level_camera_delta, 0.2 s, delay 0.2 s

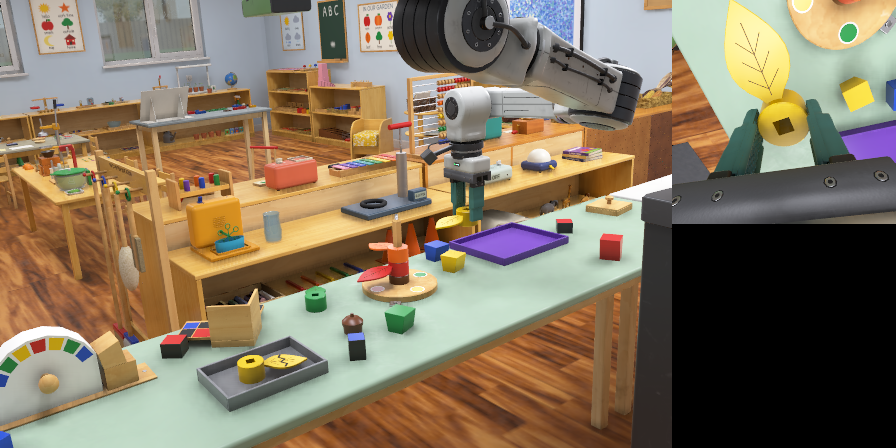R 252 388 1342, 0 100 0, -49 0 87, 44. Base. Camera 1368, -2 28 96, 100 7 0

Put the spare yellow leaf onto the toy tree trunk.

R468487509500464500490 B500500500
